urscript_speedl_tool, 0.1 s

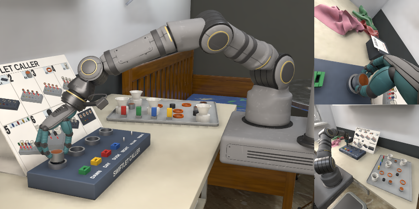R -240 317 780, 0 100 0, -85 0 -52, 27, tips 13 18 104, 20 57 106, 5 58 105. Base. Camera 395, 0 24 97, 100 -1 0

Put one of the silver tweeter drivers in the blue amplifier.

speedl(in_tool([0.004, 0.001, 0.035, 0.00, 0.00, 0.00]), a=5)
rq_move(216)
set_thumb([0.000, 0.000, 0.000])
set_index([0.000, 0.000, 0.000])
set_middle([0.000, 0.000, 0.000])
set_base([0.000, 0.000, 0.00])
